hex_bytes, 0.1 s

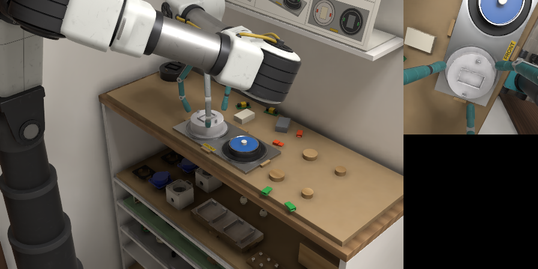R 0 758 1260, 0 100 -1, -84 0 -54, 92, tips 0 -52 200, 45 26 199, -45 26 199. Base. Camera 1688, -1 55 84, 100 2 0

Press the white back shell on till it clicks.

80080A7FF80080080079F800800800800800800800800800800800800
